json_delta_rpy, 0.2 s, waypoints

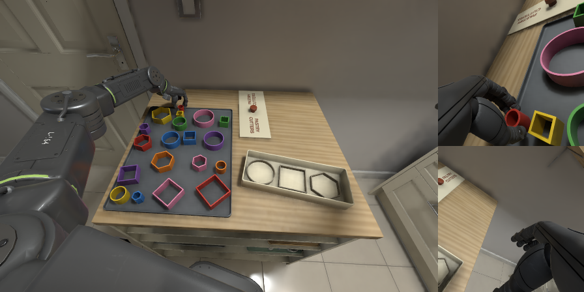R 466 -294 321, 0 0 -100, 100 0 0, 81, tips 13 -10 103, 18 89 104, 3 90 105, -11 90 102, -24 88 86. L 671 384 30, 0 0 -100, -91 41 0, 20, tips 13 -21 105, 20 -53 106, 5 -54 105, -8 -33 53, -18 -33 48. Base. Head 18 51. Camera 126 24 529, 60 20 -77, 32 -95 0

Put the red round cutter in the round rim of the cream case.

{"right": {"position": {"x": 0.1, "y": 0.2, "z": 0.0}, "rotation": {"roll": 0.0, "pitch": -0.1, "yaw": 0.0}}, "left": {"position": {"x": -1.2, "y": -2.6, "z": 21.4}, "rotation": {"roll": 0.1, "pitch": -0.2, "yaw": -0.2}, "grip": 0.06, "thumb": {"thumb_x": 1.6, "thumb_y": -11.6, "thumb_z": -2.6}, "index": {"index_x": -1.1, "index_y": 6.6, "index_z": -1.8}, "middle": {"middle_x": 0.0, "middle_y": 3.8, "middle_z": -1.7}, "ring": {"ring_x": 0.0, "ring_y": 0.0, "ring_z": -1.2}, "little": {"little_x": 0.2, "little_y": 0.0, "little_z": -1.3}}, "base": {"forward": -0.1, "left": -0.1, "turn_left": 0.0}}
